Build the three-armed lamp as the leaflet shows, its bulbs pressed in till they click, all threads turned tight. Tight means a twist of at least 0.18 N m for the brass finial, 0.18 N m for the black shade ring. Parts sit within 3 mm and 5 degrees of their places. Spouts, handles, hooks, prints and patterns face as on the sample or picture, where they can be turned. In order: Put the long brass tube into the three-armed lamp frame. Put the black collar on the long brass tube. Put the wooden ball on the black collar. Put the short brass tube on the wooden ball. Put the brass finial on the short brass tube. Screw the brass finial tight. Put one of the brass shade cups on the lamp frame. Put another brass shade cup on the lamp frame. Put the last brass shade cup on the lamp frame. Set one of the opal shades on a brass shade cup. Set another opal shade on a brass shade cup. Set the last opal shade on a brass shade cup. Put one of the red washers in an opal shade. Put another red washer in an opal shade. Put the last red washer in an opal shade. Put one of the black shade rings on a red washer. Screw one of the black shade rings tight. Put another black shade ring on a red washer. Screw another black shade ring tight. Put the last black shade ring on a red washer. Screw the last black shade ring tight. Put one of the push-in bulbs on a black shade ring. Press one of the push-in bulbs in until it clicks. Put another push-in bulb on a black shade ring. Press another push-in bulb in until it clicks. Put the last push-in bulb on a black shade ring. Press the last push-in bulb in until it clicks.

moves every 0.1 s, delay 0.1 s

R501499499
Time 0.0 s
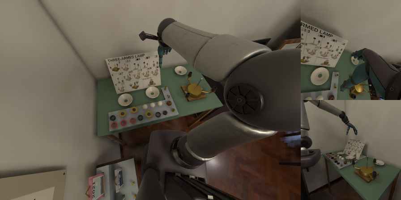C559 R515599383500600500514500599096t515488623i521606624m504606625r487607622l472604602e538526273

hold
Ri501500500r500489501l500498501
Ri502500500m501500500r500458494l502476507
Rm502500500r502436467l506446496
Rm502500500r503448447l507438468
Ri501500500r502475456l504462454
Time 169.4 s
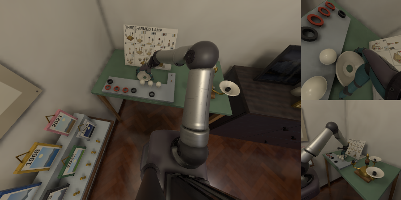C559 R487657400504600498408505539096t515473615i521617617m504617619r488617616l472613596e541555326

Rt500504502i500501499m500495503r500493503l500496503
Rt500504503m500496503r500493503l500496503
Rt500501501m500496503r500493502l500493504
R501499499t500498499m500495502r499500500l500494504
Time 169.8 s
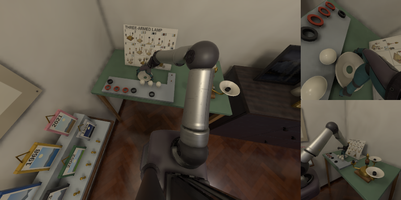C559 R487657400504600498408505539096t515478617i521615618m504611623r488609621l472608600e541555326

Rt500501500i500501500m500499500r500501500l501500500
Rt499508503i500498501r500502499l500503498
Rt500515505i500495502m500499500r500499500
Rt500516505i500493503m500496501r500498501
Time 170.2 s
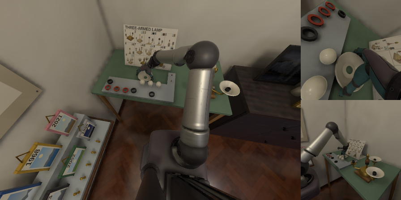C559 R487657400504600498408505539096t515478618i521616618m504609624r488609621l472605602e541554326

Rt499511503m500492501r500496501
Rt497509502l500502499
Rr501494502
Rt496509502r501496501
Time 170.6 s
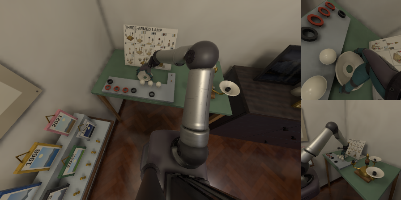C559 R487657400505600498408505539096t517483620i521614619m504610623r487609620l472604602e541554326

Rt496508502
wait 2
R501496499
R501492499
R501489499t495508501m501493502
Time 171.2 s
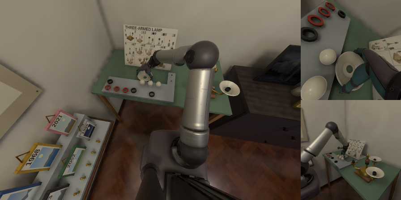C559 R487656400505600498408505539096t516483620i521614619m504610623r487609620l472606601e541554326

R501487499
R501486499
R501486500
hold
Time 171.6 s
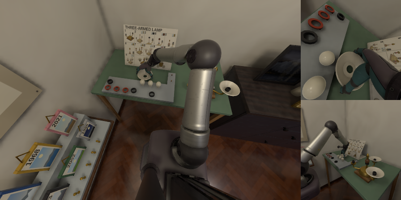C559 R487652400504600498408505539096t514483620i521614619m504610623r487609620l472606601e541553324

R500495499
Rt498506501i499496501m501492502r501495502
hold
hold
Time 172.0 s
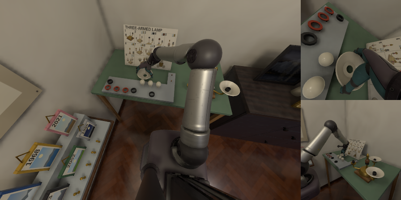C559 R487651400504600498408505539096t514483620i521613619m504610623r488609620l472606601e541552324

hold
R501494499r500494502
R501488499
R504482498500502500500
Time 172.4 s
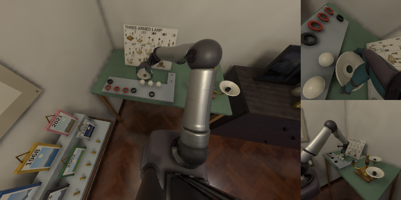C559 R487650400504600498408505539096t515483620i521613619m505610623r487609620l472606601e541552323

R508478496500505500500
R522472489500511500500
R537467482500516500500
R550465476500521500500
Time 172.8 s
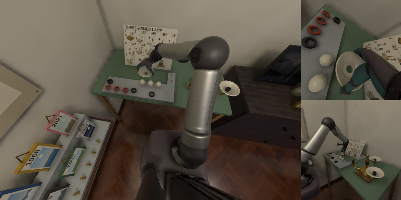C559 R491642398504600497411505546096t515483620i521613619m505610623r487609621l472606601e542547319

R556467472500523500500
R560471471499524500500
R562474470499524500500
R563476470499524500500
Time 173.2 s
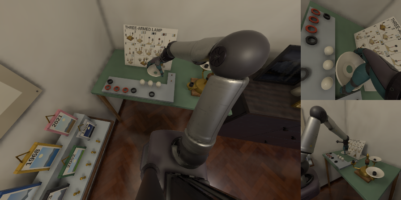C559 R510632389503600496427505568096t515482620i521613619m505610623r487609621l472606601e546536302

R563478469500524500500
R563480468500524500500
R563482468500524500500
R564484469499524500500i500498501m500492502r501494502
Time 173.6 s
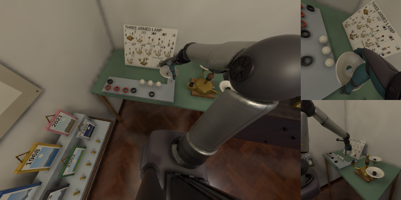C559 R531624379501600496449505586096t515482620i521613619m505610623r487609621l472606601e546529284

R565487469499524500500
R565491468499523500500
R563496468500522500500
R554502473500516500500
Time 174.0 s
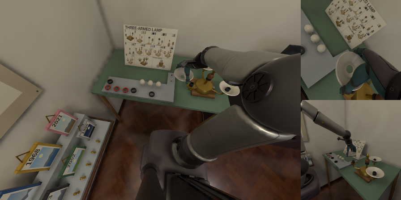C559 R553620369500600495475505597096t515482620i521613619m504609623r487608621l472606601e544526271

R542507479500510500500
R525507487
R512504494
Ri499497501r501493502
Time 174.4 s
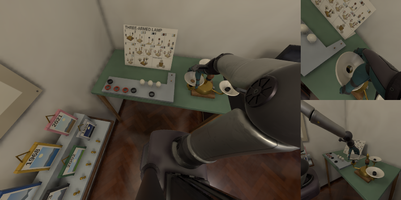C559 R566622362499600495487505599096t515482620i521613619m504609623r487608621l472606601e544526267

hold
hold
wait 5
R499506500500500499500
R499512499
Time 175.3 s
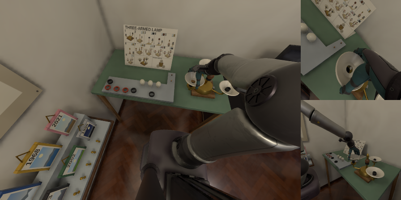C559 R566623362499600495487505599096t515482620i521613619m504609623r487608621l472606601e544526268

R499517499
R500516499500500499500
R501516499
R500516499t498505502i500499501m500494502r501495502
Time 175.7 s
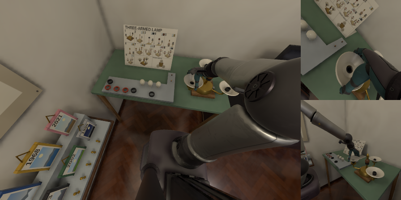C559 R566627362500600495487505599096t515482620i521613619m504609623r487608621l472606601e545526270

R500513499t499502500i500499500m500498500r500498501
R500508499t500499499i500501499m500501499r500501499l500501499
Rt499498499i500503498m500503498r500503498l500503498
R500501499t503495498i500506496m500505497r500505497l500505497
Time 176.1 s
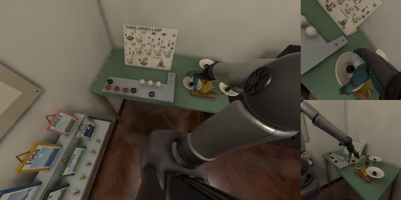C559 R566632362500600494487506599096t516481619i521613619m504610623r487609621l472606601e546526273

Rt502488493i500513491m500514490r501514490l499515487
R501498499t499490493i500509494m500513491r501512492
R501489499t495494495i500504498r500511492l499510491
R501478499t498499498i500500501m500503498l498506495
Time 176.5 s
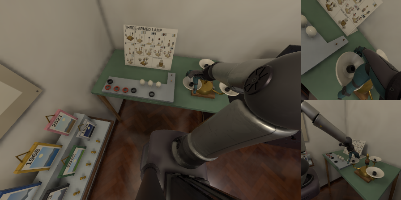C559 R566632362500600495487505599096t517470613i521624611m504622615r488621613l472615594e546527273

R500469499
R500468499
R500477499
hold
